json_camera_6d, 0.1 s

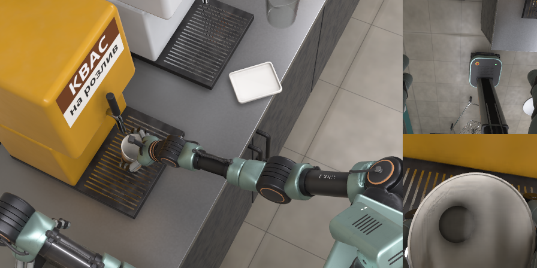R -218 49 2018, -61 1 79, 32 -91 26, 76, tips 0 -47 146, 12 47 147, -12 46 147. L -325 253 1404, 7 44 89, 47 -80 36, 126, tips 0 75 145, 12 -74 147, -12 -74 147. Camera 1915, -7 -44 -89
{"right": {"position": [-0.218, 0.049, 2.018], "rotation": [-0.721, -0.415, -0.555, 0.324, -0.910, 0.259], "gripper": 0.076, "thumb": [0.000, -0.047, 0.146], "index": [0.012, 0.047, 0.147], "middle": [-0.012, 0.046, 0.147]}, "left": {"position": [-0.325, 0.253, 1.404], "rotation": [-0.880, -0.396, 0.262, 0.470, -0.805, 0.363], "gripper": 0.126, "thumb": [0.000, 0.075, 0.145], "index": [0.012, -0.074, 0.147], "middle": [-0.012, -0.074, 0.147]}}

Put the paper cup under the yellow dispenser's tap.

{"right": {"position": [-0.218, 0.050, 2.017], "rotation": [-0.710, -0.431, -0.558, 0.336, -0.903, 0.270], "gripper": 0.117, "thumb": [0.000, -0.067, 0.145], "index": [0.012, 0.066, 0.146], "middle": [-0.012, 0.068, 0.146]}, "left": {"position": [-0.326, 0.253, 1.404], "rotation": [-0.880, -0.396, 0.261, 0.470, -0.805, 0.363], "gripper": 0.126, "thumb": [0.000, 0.075, 0.145], "index": [0.012, -0.074, 0.147], "middle": [-0.012, -0.074, 0.147]}}
